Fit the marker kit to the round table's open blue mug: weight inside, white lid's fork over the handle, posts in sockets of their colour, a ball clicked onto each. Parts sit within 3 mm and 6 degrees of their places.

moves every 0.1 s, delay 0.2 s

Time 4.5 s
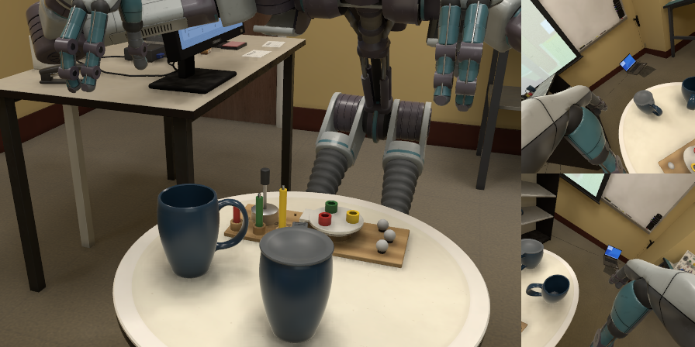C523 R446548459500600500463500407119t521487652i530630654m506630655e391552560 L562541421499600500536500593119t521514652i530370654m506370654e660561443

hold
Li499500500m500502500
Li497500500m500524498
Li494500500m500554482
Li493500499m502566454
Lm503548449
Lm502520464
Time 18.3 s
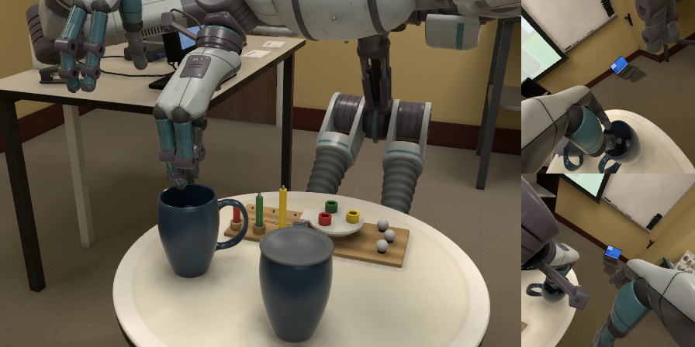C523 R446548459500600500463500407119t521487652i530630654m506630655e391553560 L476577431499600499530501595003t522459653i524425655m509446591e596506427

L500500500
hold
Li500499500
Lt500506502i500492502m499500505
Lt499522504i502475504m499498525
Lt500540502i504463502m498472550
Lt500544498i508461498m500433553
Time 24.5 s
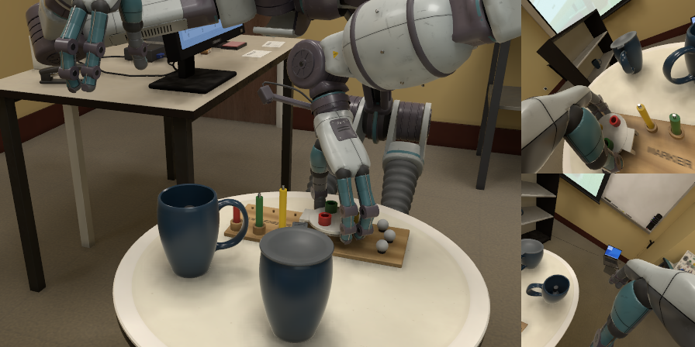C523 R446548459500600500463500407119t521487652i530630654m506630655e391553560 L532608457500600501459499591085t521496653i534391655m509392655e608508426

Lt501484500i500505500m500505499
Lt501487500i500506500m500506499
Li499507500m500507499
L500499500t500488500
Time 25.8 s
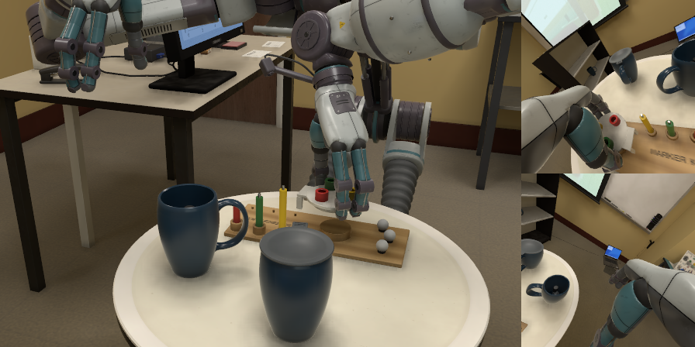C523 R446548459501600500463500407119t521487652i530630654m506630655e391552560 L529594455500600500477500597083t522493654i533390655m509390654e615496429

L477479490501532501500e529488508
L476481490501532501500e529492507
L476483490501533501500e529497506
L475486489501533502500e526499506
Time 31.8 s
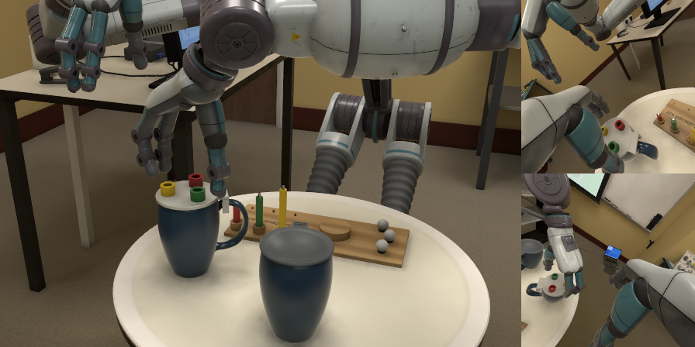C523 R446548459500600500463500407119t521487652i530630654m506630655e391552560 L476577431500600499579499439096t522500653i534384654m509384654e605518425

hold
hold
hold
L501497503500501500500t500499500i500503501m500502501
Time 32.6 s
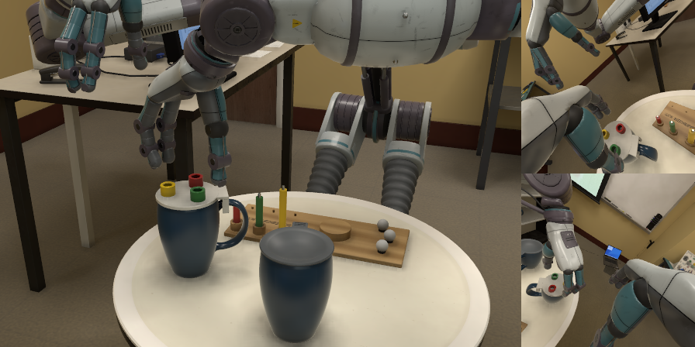C523 R446548459500600500463500407119t521487652i530630654m506630655e391552560 L477574434500600499576499435086t522496653i534390655m509389655e606518425

L521510534500518500500t500490500i500509500m500511500e507505500
L522517536500519500500t500490500i500510500m500511500e505512499
L522524537501519499500t500490500i500511500m500511500e503516499
L520531532501516499500t500491500i500511500m500511500
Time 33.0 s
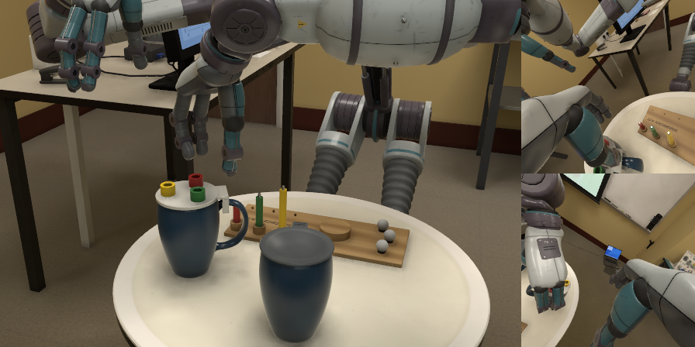C523 R446548459500600500463500407119t521487652i530630654m506630655e391552560 L485578448499600498559499419061t522483653i534402655m509403655e609520425

L515532525501513499500t500491500i500511500m500511500
L510532517501508499500t500490500i500506500m500506500
L505525508500504500500t500490500i500506500m500506500e499512500
L502518503500502500500t500499499i500503499m500503499e499507500
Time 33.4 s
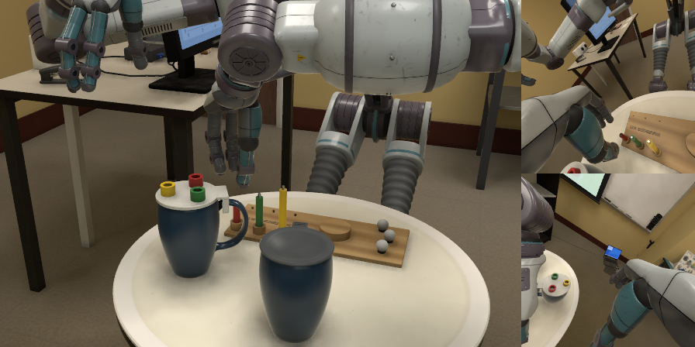C523 R446548459500600500463500407119t521487652i530630654m506630655e391552560 L491590459499600499543499410036t522472654i534415655m509416655e610528425

L501512501t500496499i500507499m500506499e499504500
L500507500t499498500i500502500m500501500
Lt500498500
Lt500494499i500502499m500502499
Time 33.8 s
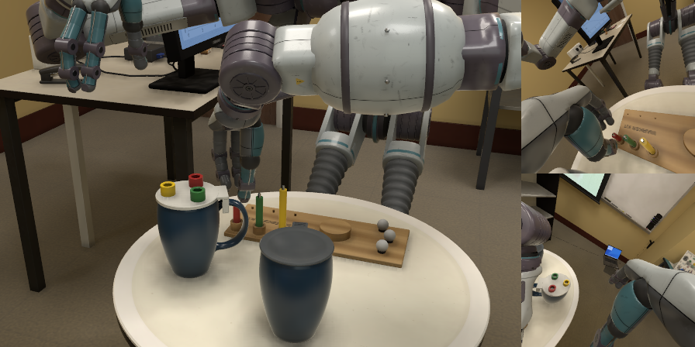C523 R446548459500600500463500407119t521487652i530630654m506630655e391552560 L492596459499600499541499409025t522466653i534421654m509421654e609530425

Lt500499500i500499500m500499500
Li500499500m500499500
Lt500501501
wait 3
L499504500
L498509501501499500500
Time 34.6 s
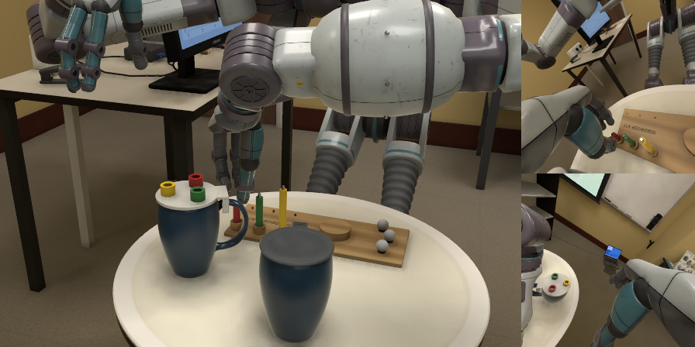C523 R446548459500600500463500407119t521487652i530630654m506630655e391552560 L492596459499600499541499409024t522464653i534420654m509419654e609531425

L498515501
L499519500
L500518500
L500514501e499504500
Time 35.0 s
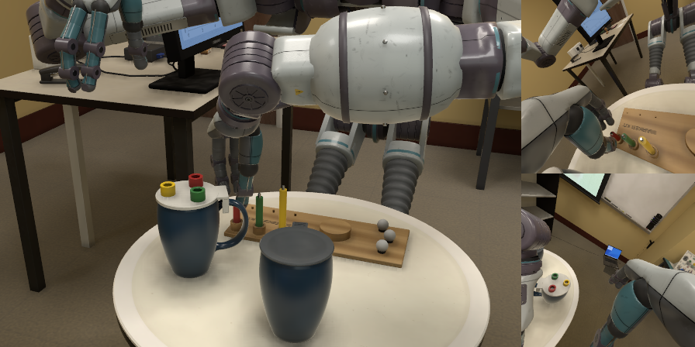C523 R446548459500600500463500407119t521487652i530630654m506630655e391552560 L491600459499600499542500409024t522464653i534420654m509419654e609534425

L500508500
hold
L500501500
hold
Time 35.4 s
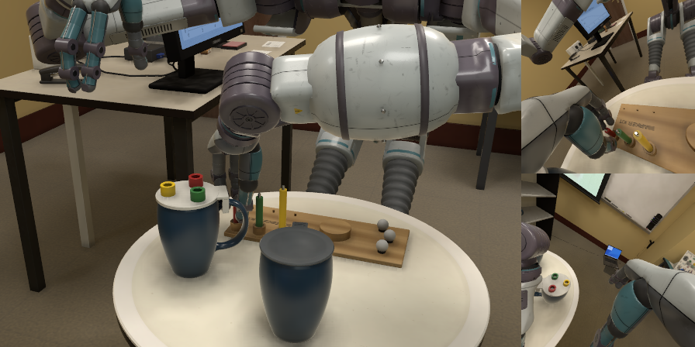C523 R446548459500600500463500407119t521487652i530630654m506630655e391552560 L491606459499600499542500409024t522464653i534420654m509419654e608536425

hold
Lt500496500i500503500m500503500
Lt500494500i500504500m500505500
Lt500494500i500504500
Lt500495500i500504500m500505500
Lt500495500i500504500m500505500
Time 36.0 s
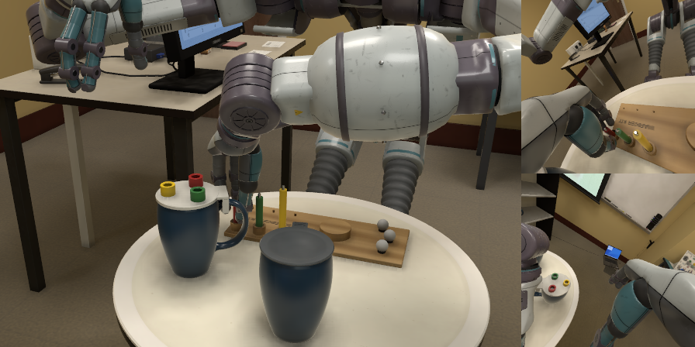C523 R446548459500600500463500407119t521487652i530630654m506630655e391552560 L491606460499600499542500409017t522460653i534423654m509423654e609536425

Lt500495500i500505500m500505500
Lt500495500i500505500m500505500
Lt500495500i500505500m500505500
Lt499500500i500505500m500505500
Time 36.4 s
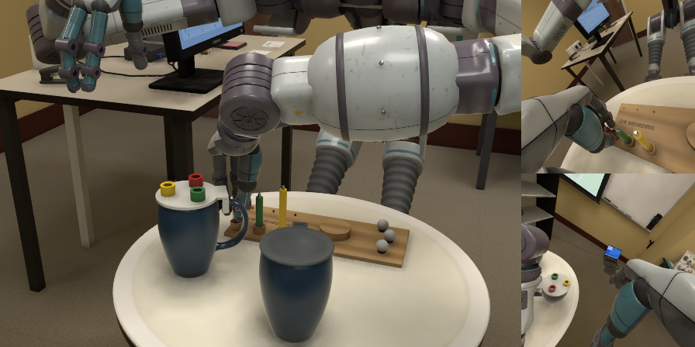C523 R446548459500600500463500407119t521487652i530630654m506630655e391552560 L491606460499600499542500409006t522454654i534428655m509429654e609536425

Lt500497498i500501499m500501499
Lt500494498i499501499
hold
Lt500493498i499502499m500502499
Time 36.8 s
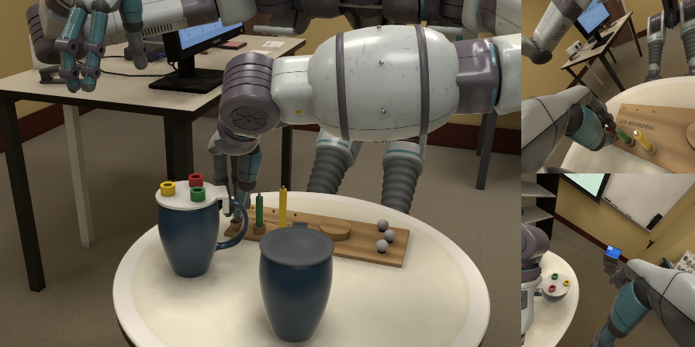C523 R446548459500600500463500407119t521487652i530630654m506630655e391552560 L491606460499600499542500409002t522454654i534431655m509432654e609536425

L500499500
L500496500
L500492500
L499484499
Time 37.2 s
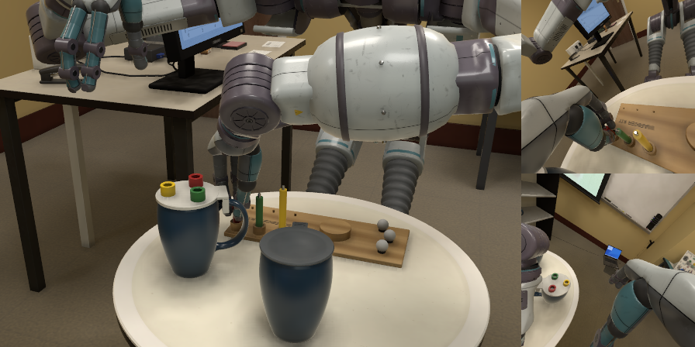C523 R446548459500600500463500407119t521487652i530630654m506630655e391552560 L491606459499600499542500409001t522452653i533430654m509430654e609535425

L498475497t501496499i500503499
L495465492e497481499
L491459486e493477499
L487454480e489476500
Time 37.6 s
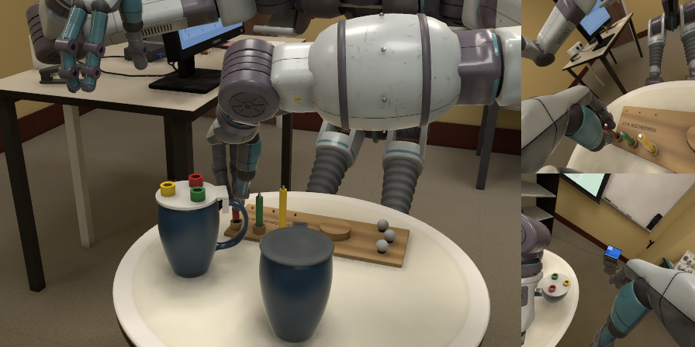C523 R446548459500600500463500407119t521487652i530630654m506630655e391553560 L491598459499600499542500409002t522452653i534430654m509431654e608531425

L485455477e486479501
L484456474e484479501
L483458473e481481501
L483464474499500500500e482482502
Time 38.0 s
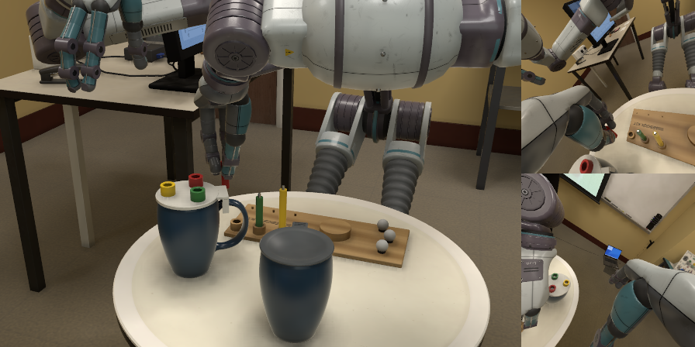C523 R446548459500600500463500407119t521487652i530630654m506630655e391552560 L486579451499600500542500409001t522452653i534430654m509431654e604522425

L484471475
L488485481
L491499487
L494507492
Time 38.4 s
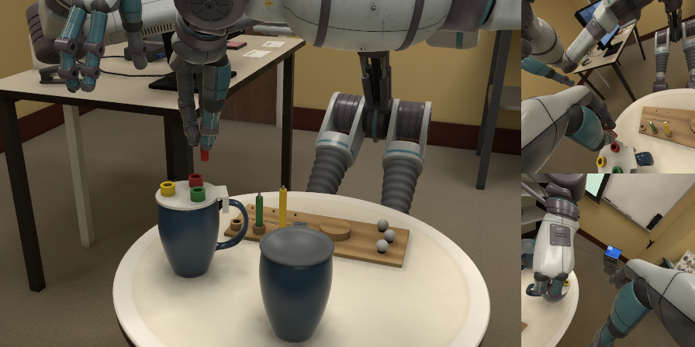C523 R446548459500600500463500407119t521487652i530630654m506630655e391552560 L480567441499600499542500409001t522452653i534430654m509431654e598517425

L498509496
L500507499
L501505500
hold
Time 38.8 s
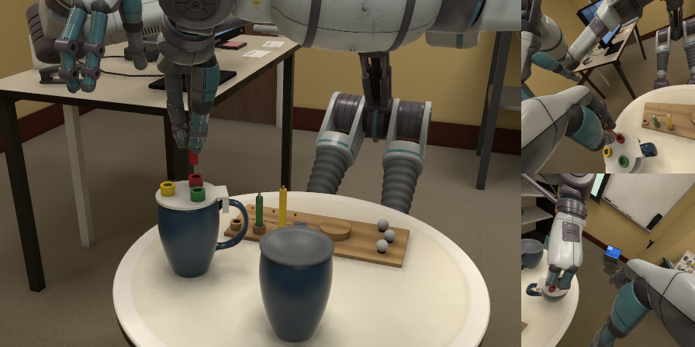C523 R446548459500600500463500407119t521487652i530630654m506630655e391552560 L478568437499600499542500409001t522452653i534430654m509431654e595519425

L500501500
hold
hold
L500502500501500501500
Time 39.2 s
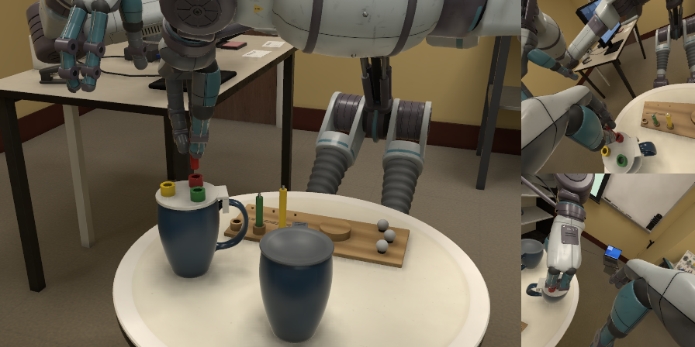C523 R446548459500600500463500407119t521487652i530630654m506630655e391552560 L478569437499600499542499409001t522452653i534430654m509431654e595519425

L501504499503501502500
L501507499504501502500
L501508499503500501500e502508499
L500510500502500501500e501505499
L500510500
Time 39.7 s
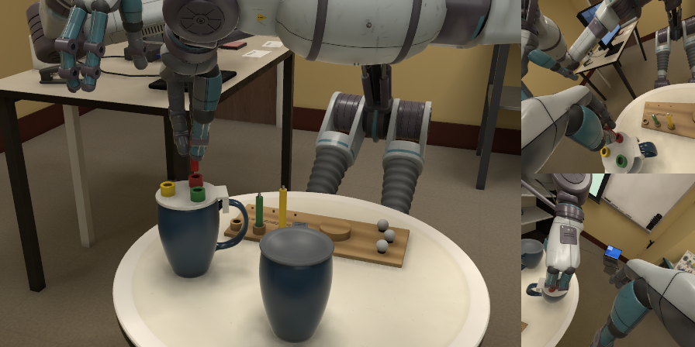C523 R446548459500600500463500407119t521487652i530630654m506630655e391552560 L478571437497600503541504409001t522452653i534430654m509431654e596523425

L500509500
L500509500
L500507500
L500504500
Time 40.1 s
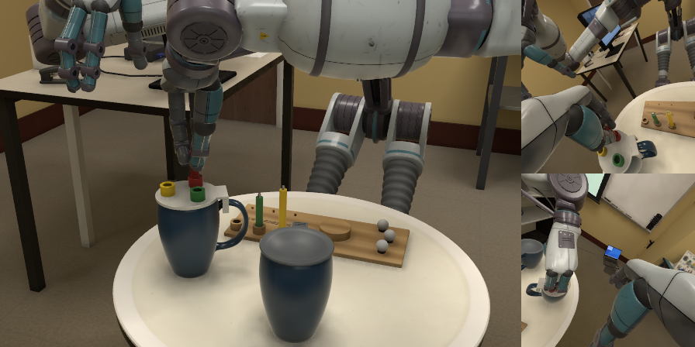C523 R446548459500600500463500407119t521487652i530630654m506630655e391553560 L478575437496600504541505409001t522452653i534430654m509431654e596525425

hold
hold
Lt500498500i499502500m500501500
Lt500499500i500501500m500501500
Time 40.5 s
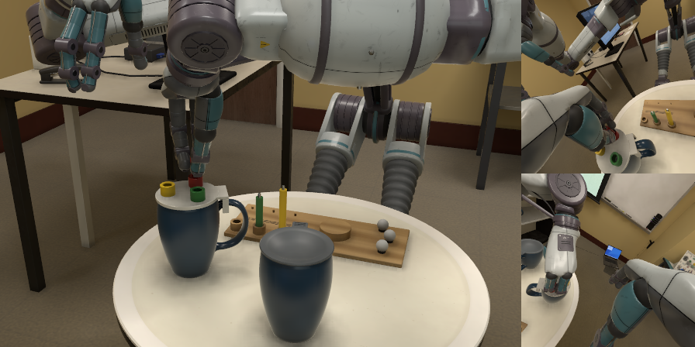C523 R446548459500600500463500407119t521487652i530630654m506630655e391553560 L478576437496600504541505409001t522452653i534430654m509431654e596525425

Lt500501500i500499500m500499500
hold
Lt500501500i500498500m500498500
Lt500501500i500498500m500498500
Lt500505500i500494500m500494500
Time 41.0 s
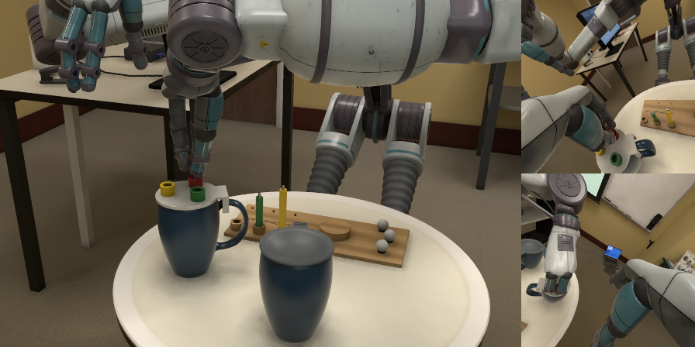C523 R446548459500600500463500407119t521487652i530630654m506630655e391553560 L478576437496600504541505409004t522454654i534429655m509430654e596525425

Lt500509500i500491500m500491500
Lt500509500m500492500
Li500496500
hold
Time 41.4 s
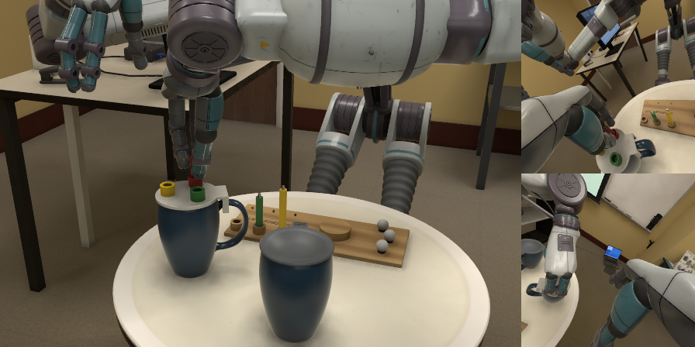C523 R446548459500600500463500407119t521487652i530630654m506630655e391553560 L478576437496600504541505409020t522461654i534420655m509421654e596525425

hold
L500496500
L500490500
L501482501e501488501
L503475502
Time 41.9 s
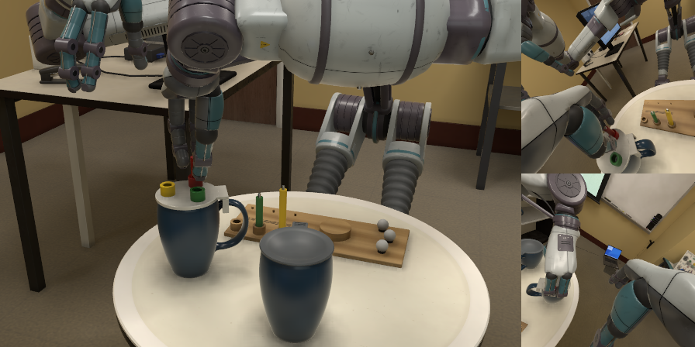C523 R446548459500600500463500407119t521487652i530630654m506630655e391553560 L478575437496600504541505409024t522464653i534419654m509420654e596525425

L510478508499500499500
L521493517
L531509525498500499500e530500498
L537523528498500499500e538502499
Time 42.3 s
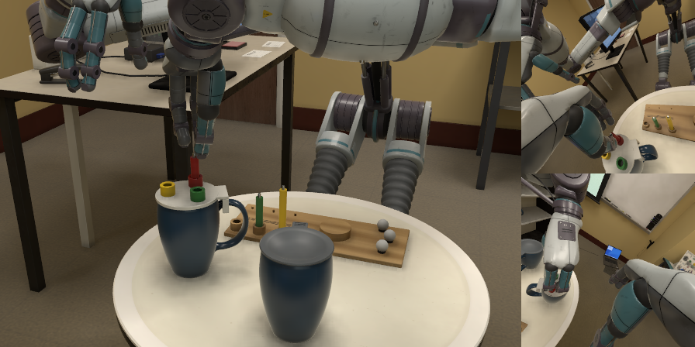C523 R446548459500600500463500407119t521487652i530630654m506630655e391552561 L481567439497600503541504409024t522464653i534419654m509420654e600520425

L537532529498500498500
L534537527499500498500
L527539522e524516501
L518534514500500499500
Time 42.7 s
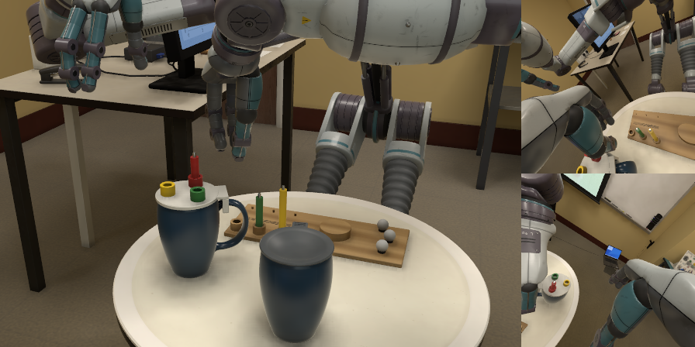C523 R447548459501600499463500407119t521487652i530630654m506630655e391552560 L494577451499600499541500409024t522464653i534419654m509420654e614523425

L510526508
L504518504
L501511501
L500506500
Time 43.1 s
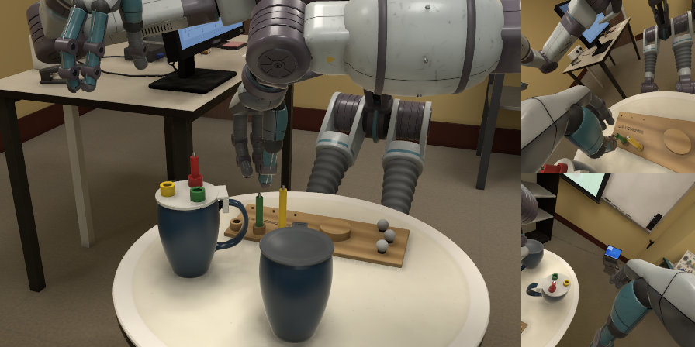C523 R446548459500600500463500407119t521487652i530630654m506630655e391552560 L501589456500600499541499409024t522464653i534419654m509420654e619528425

L500503500
hold
hold
L500504500
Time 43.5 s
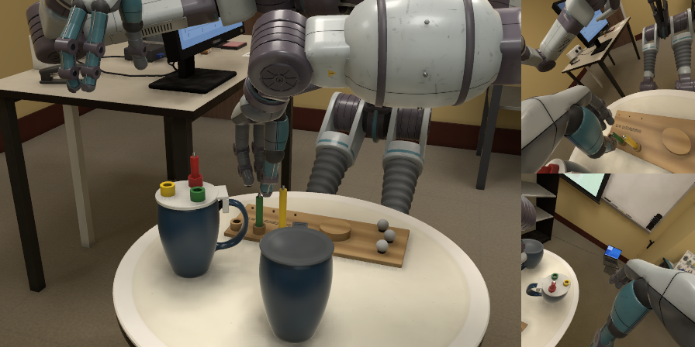C523 R446548459500600500463500407119t521487652i530630654m506630655e391552560 L501592456500600499541499409024t522464653i534419654m509420654e619529426

L499508500
L499515500e499506500
L499519500e500508500
L500519501e500507500
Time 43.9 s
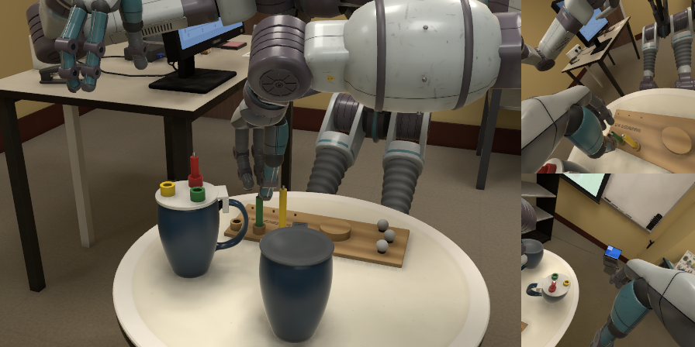C523 R446548459500600500463500407119t521487652i530630654m506630655e391552560 L501595456500600499541499409024t522464653i534419654m509420654e618531425

L500514500e501506500
L500508500e501503500
L500504500
hold
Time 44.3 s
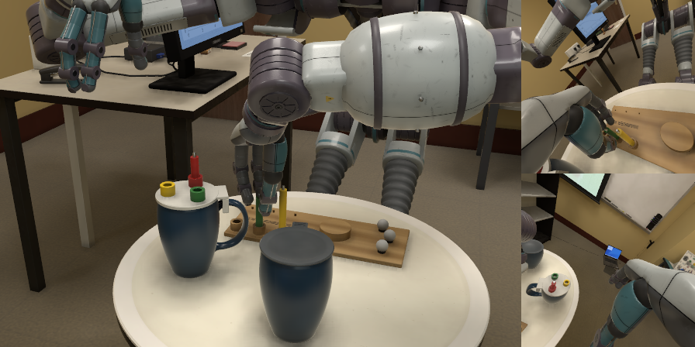C523 R446548459500600500463500407119t521487652i530630654m506630655e391552560 L501601456500600499541499409024t522464653i534419654m509420654e618533425

L500501500
hold
hold
hold
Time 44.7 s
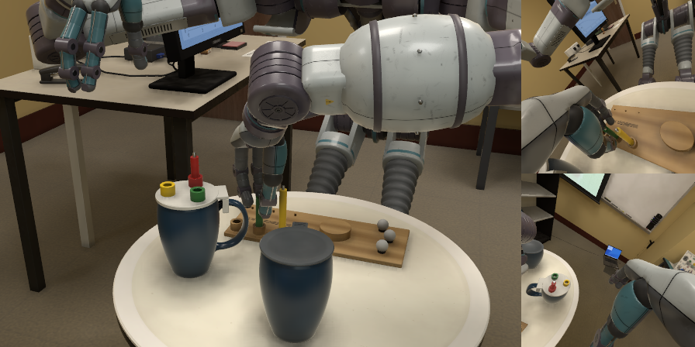C523 R446548459500600500463500407119t521487652i530630654m506630655e391552560 L501602456500600499541499409024t522464653i534419654m509420654e618534426

Lt500495500i500503500m500503500
Lt500493500i500505500m500505500
hold
Lt500494500i499505500m500505500
Lt500495500i500505500m500505500
Lt500495500i500505500m500505500
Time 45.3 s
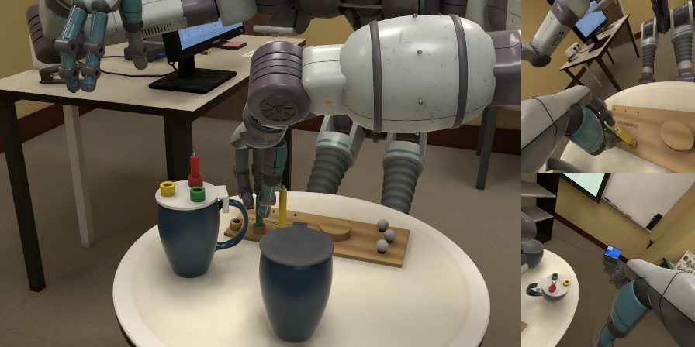C523 R446548459500600500463500407119t521487652i530630654m506630655e391552560 L501602456500600499541499409013t522457654i534424655m509425654e618534425

Lt500495500i500505500m500505500
Lt500495500i500505500m500505500
L500499500t500498499i499501500m499500500
Lt500494498i499502499m499501499
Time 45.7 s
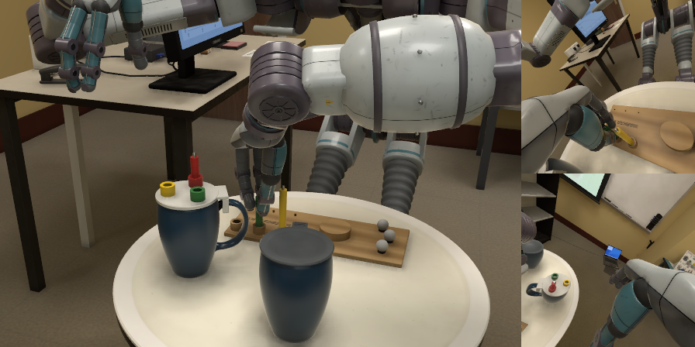C523 R446548459500600500463500407119t521487652i530630654m506630655e391552560 L501602456500600499541499409003t522453654i534429655m510430655e618534425

L500496500
L500491500t500494498i500504499m500503499
L499482499500499501500
L498472497i499504499e501485500
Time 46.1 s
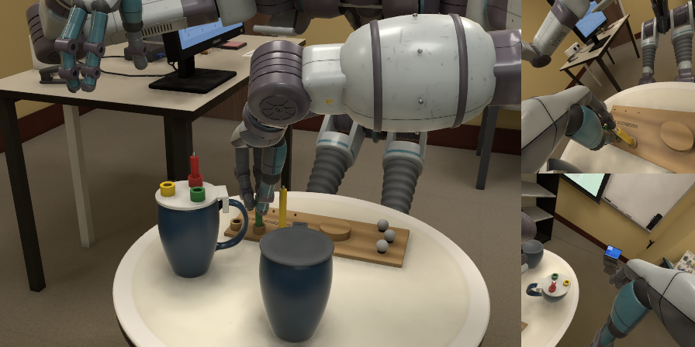C523 R446548459500600500463500407119t521487652i530630654m506630655e391552560 L501600456500600499541499409001t521451654i534429655m509430654e618533425

L493462490500497500500e498479499
L487455483500495499500e493476499
L482455476500493499500e490479499
L479455471500492500500e488477500
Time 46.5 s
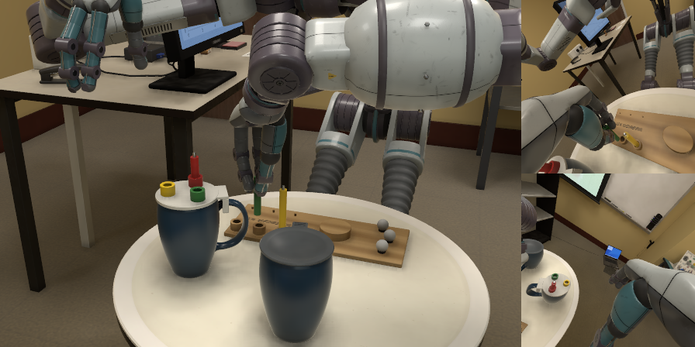C523 R447548459500600500463500407119t521487652i530630654m506630655e391553560 L499588454499600499544499410000t521451653i534430655m509431654e618526425

L477460468500490500500e484480500
L475462466499490500500e483478501
L474468465499489500500e481482501
L474472464499489500500e479486501
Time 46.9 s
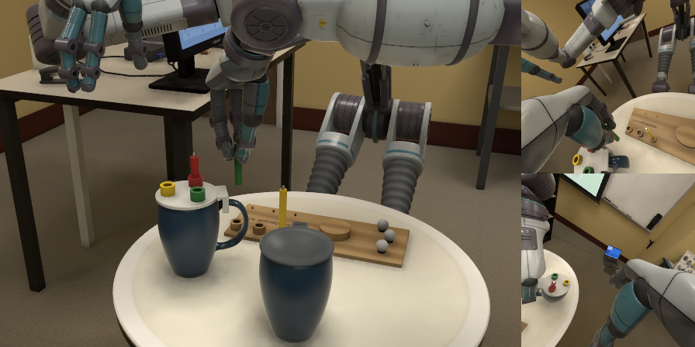C523 R446548459500600500463500407119t521487652i530630654m506630655e391553560 L491570442500600499554499416000t521451653i534430655m509431654e612517425

L478485469500491500500e483491501
L483498476499493500500e485498500
L490508485499496500500e492502500
L496511494499498500500
